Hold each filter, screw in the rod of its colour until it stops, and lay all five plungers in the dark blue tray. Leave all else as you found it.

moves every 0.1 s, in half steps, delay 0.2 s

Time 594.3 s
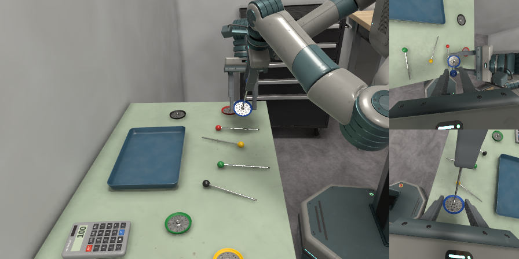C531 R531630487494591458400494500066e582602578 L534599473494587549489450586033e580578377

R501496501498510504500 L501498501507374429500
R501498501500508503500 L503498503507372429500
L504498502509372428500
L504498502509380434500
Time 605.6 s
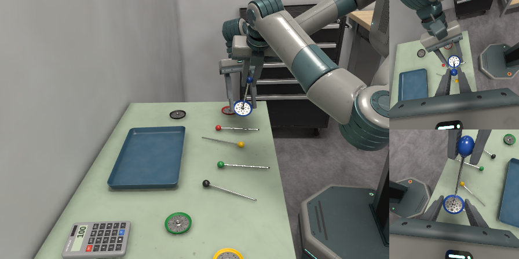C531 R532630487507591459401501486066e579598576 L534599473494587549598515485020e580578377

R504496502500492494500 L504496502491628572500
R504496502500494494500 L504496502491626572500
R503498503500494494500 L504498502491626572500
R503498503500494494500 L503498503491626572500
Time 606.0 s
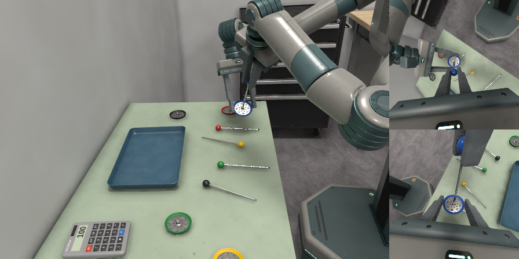C531 R532630487512591460402504481066e578596575 L534599473494587549549545426020e580578377

R503498503500494494500 L503498503491626572500
R501498501500496494500 L501498501491626572500
L503496500491626572500
L503496500493604559500
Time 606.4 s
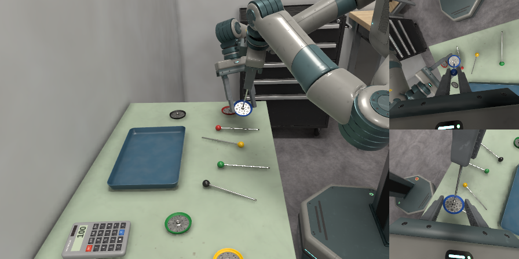C531 R532630487516591461403507476066e577594573 L533599473494587549468544416020e580578377

L504496502495566538500
hold
hold
R503498503
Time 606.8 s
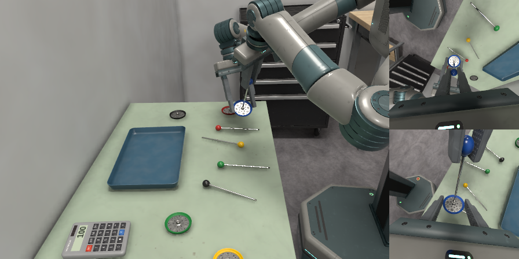C531 R532630487517591461403508476066e577593573 L533599473493587549418523448020e580578377

hold
L504498502500500500513
hold
hold
hold
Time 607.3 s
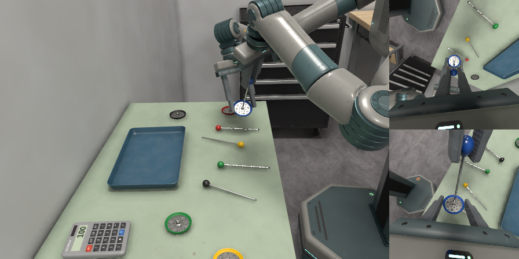C531 R532630487517591461403508476066e577594573 L533599473493587549417522449020e580578377

L501498501500492497500
L501498501502458476500
L503498500505420453500
R503496500500500503500 L504496502509390437500
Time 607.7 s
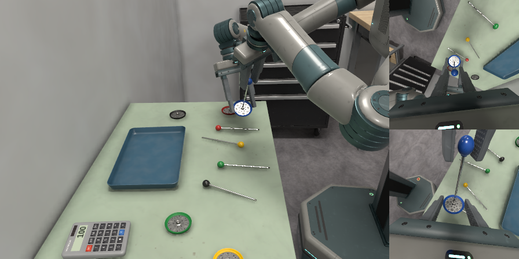C531 R532630487517590461403508476066e577593573 L534599473493587549418523448033e581578377

R501496501500504503500 L504498502509378431500
R501498501498506504500 L503498503509374431500
R503498503498508504500 L501498501507374429500
R503498503498510507500 L503496503509374428500
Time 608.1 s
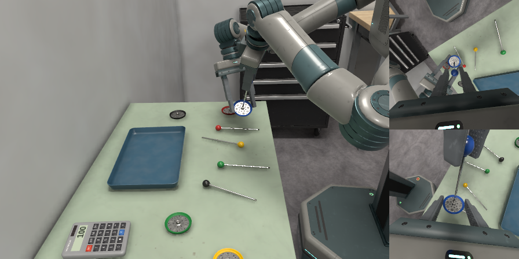C531 R532629487516591461403507476066e577594573 L534599473494587549465544417033e580578377

R501498501500510506500e508514503 L501496501509374428500
R501498501500510506500 L504498502510374430500
R503498500498510504500 L503498500510372430500
R501496501498510507500 L504498502510372430500
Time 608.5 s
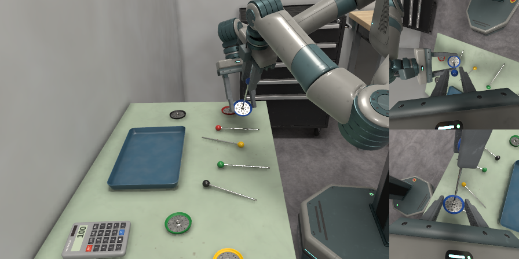C531 R532629487511591460402504482066e578596575 L534599473494587549547545424033e580578377

R501496501498510507500 L503498503509374428500
R501498501498510507500 L503498503509374428500
R501498501498510504500 L503498503509374428500
R501498501498510504500 L501498501507374429500e498508504
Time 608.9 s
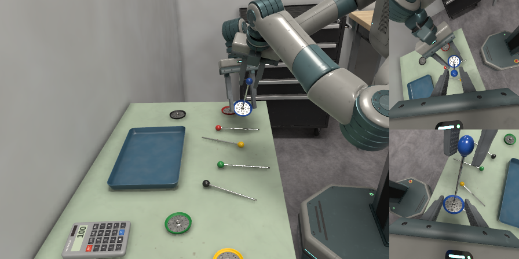C531 R532629487506591459401501487066e579598576 L534599473494587549597516483033e581578377

R501498501500510506500 L501498501507374429500
R501498501500510506500 L501498501509374431500
R503498503498510507500 L503496503510374430500
R501496501498510507500 L504496502510374430500
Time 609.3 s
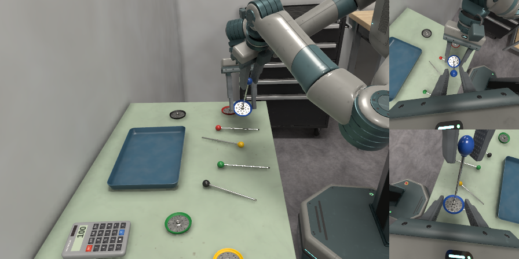C531 R531630487501591458400498493066e581600577 L534599473494587549581476553033e580578377

R503496500498510507500 L504498502509374428500
R501496501500510506500 L503498500509374428500
R501498501500510506500 L501498501507372429500
R501498501500510506500 L501498501507372429500
